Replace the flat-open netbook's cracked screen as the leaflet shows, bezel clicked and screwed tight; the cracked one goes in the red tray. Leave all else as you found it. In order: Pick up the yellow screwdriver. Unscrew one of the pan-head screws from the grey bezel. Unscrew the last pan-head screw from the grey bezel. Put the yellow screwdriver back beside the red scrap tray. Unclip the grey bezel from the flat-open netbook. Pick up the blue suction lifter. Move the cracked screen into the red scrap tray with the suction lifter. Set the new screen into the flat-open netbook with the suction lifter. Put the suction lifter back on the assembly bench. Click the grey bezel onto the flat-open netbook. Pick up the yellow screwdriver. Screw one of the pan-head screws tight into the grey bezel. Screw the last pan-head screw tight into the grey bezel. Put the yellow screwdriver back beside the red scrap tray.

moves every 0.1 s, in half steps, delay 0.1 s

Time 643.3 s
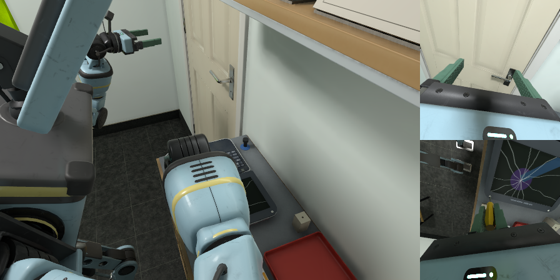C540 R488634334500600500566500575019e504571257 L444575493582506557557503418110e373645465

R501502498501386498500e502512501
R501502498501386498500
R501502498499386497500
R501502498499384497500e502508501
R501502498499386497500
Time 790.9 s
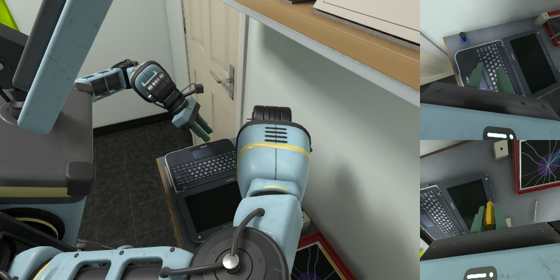C540 R525629348501600500545500411019e507569273 L496630410563577489483500401031e417606476

R443498481500388500500e496504471
R443500481500388500500
R441502480500388500500
R442504479500390500500
R443504477500388500500e496510475
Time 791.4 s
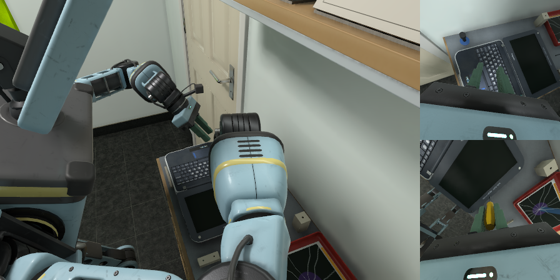C540 R510629342500600500600500496019e506571265 L496630410563577489483500401031e417606476

R446504480500388500500e495502483
R447506481500388500500
R451506482500388500500
R458506482500388500500
R463504484501390498500e497506490
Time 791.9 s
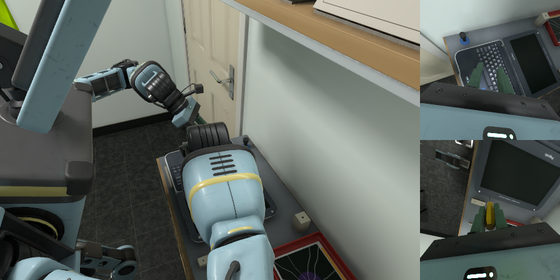C540 R495630337500600500550500586019e505574259 L496630410563577489483500401031e417606476

R468504488501388498500
R472502490498386499500
R482502491498390499500e501510496
R489502494500396500500e501510498
R495502496500436500500e501508498
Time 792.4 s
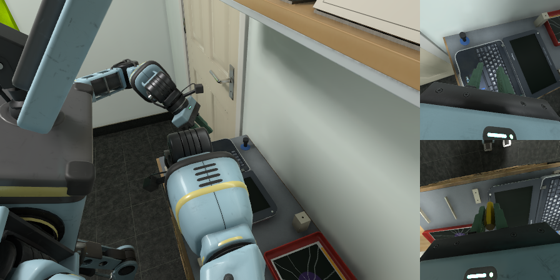C540 R488631334500600500450500586019e505577257 L496630410563577489483500401031e417606476

R498502499500478500500
hold
hold
R500500500500500500500
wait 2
R502506501500494500500
R501512503500488500500
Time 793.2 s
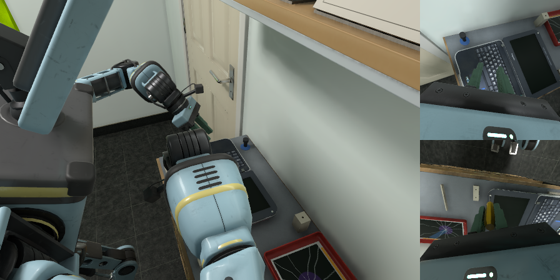C540 R488631333500600500434500575019e505578257 L496630410563577489483500401031e417606476

R501510503
hold
hold
R500500500
hold
R500506500
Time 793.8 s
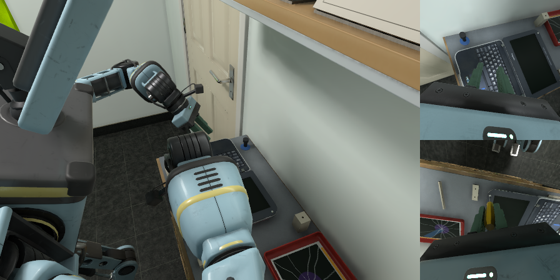C540 R488633334500600500430500571019e506580257 L496630410563577489483500401031e417606476

R500510500
hold
hold
R500502500500546500500
R500502500500592500500e498488499
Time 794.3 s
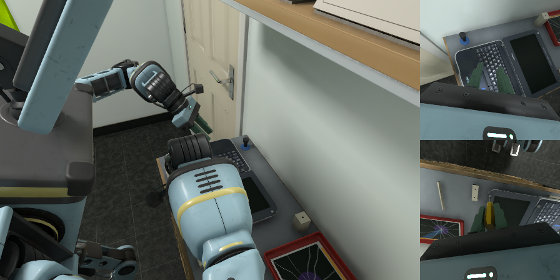C540 R488634334500600500433500575019e506580258 L496630410563577489483500401031e417606476

R499502502499608502500
R499502502499608502500
R501502503499610502500e499488504
R501502503500608500500
R501502503500608500500
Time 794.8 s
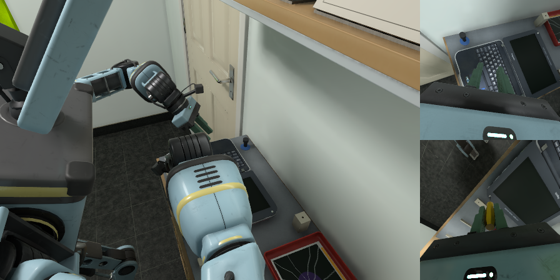C540 R488634334500600499529501596019e506577258 L496630410563577489483500401031e417606476

R502502501502610501500e495486496
R502502501502610501500
R502502501500610500500
R503502503500610500500
R504502501500610500500e496484499
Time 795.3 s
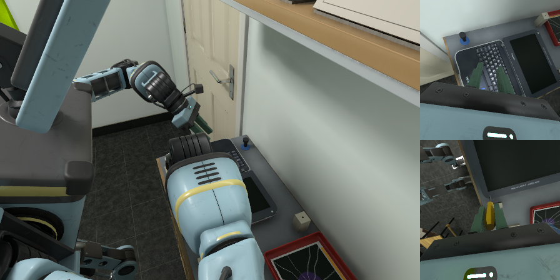C540 R488634334500600500594501533019e505574258 L496630410563577489483500401031e417606476

R504500501500608500500
R502500501500610500500
R502500501501608498500
R503500499501608498500e494484498
R503500499500610500500
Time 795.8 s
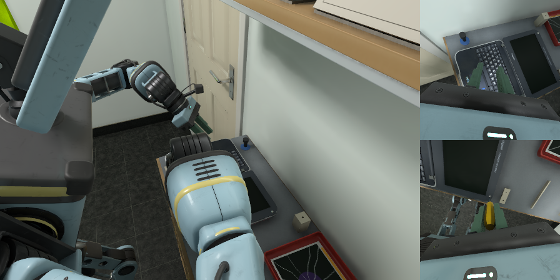C540 R488634334499600499570500428019e504572258 L496630410563577489483500401031e417606476

R503500499500610500500
R502500501500610500500e495484502
R502500501500610500500
R500500500500610500500
R500500500500600500500e495484502
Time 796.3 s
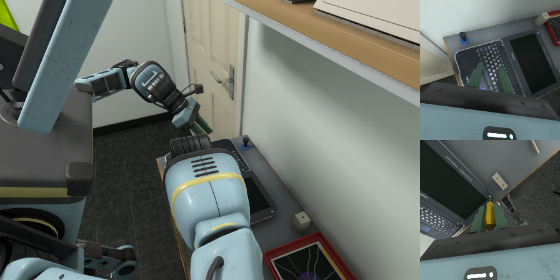C540 R489634334499600500472500404019e503568258 L496630410563577489483500401031e417606476

R502500501500562500500
R502500501500522500500
hold
hold
R500494500501494498500
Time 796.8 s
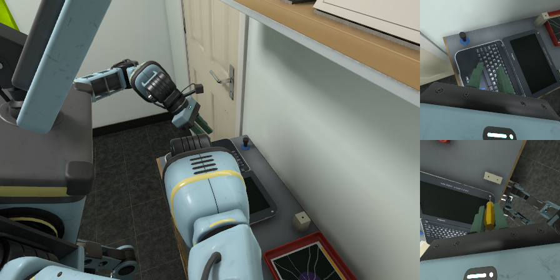C540 R489634333499600500438499421019e502566258 L496630410563577489483500401031e417606476

R498486499501484498500
R500488500501446498500
R500496500501406498500e503510499
R501502498500390500500
R502500501501388498500
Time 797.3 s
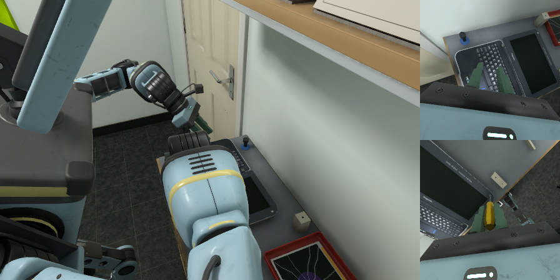C540 R489632333500600500485500401019e502566257 L496630410563577489483500401031e417606476

R502500501501388498500e504512501
R499500502501388498500
R499500502501388498500
R500500500501388498500e503514503
R500500500501386498500
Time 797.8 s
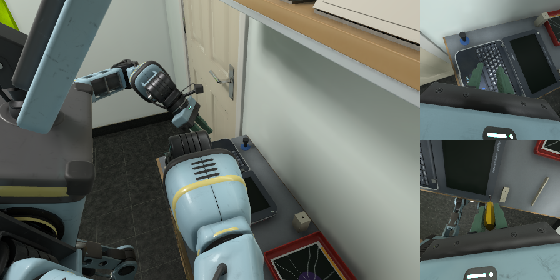C540 R489632334500600500580500440019e504571257 L496630410563577489483500401031e417606476

R499500502501386498500e503510503
R500500500501388498500
R500500500501386498500
R498502499498386499500e504510501
R497500501498388499500
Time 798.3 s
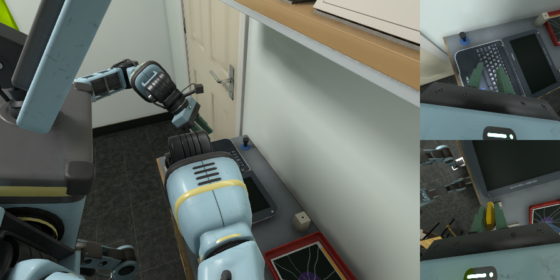C540 R489632334500600500595500532019e505575257 L496630410563577489483500401031e417606476

R497500501500388500500
R498500499501386498500e503514499
R501500498501386498500
R501502498500386500500e501510503
R500502500500386500500
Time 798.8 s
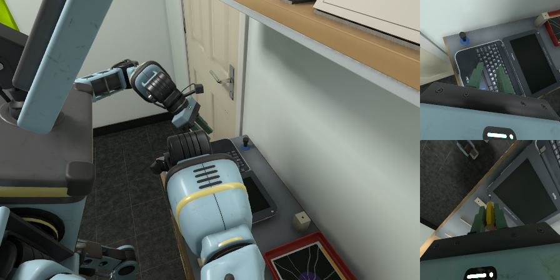C540 R488632334500600500506500600019e506578258 L496630410563577489483500401031e417606476

R498504499501388498500
R499504497501386498500e501512496
R501502498500394500500
R500502500500434500500
hold
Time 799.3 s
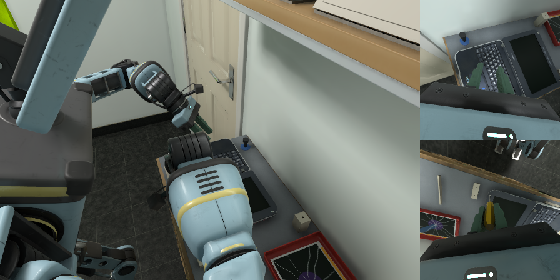C540 R488633334500600500422500563019e506581257 L496630410563577489483500401031e417606476

hold
R500500500500500500500
hold
hold
R500504500
R500508500
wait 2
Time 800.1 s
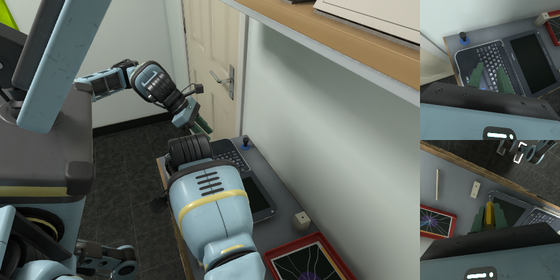C540 R488634334500600500416500555019e506583258 L496630410563577489483500401031e417606476

R500502500500548500500e499492497
R500502500500596500500
R500502500500612500500
R500502500499614502500e498488499
R501502503499614502500
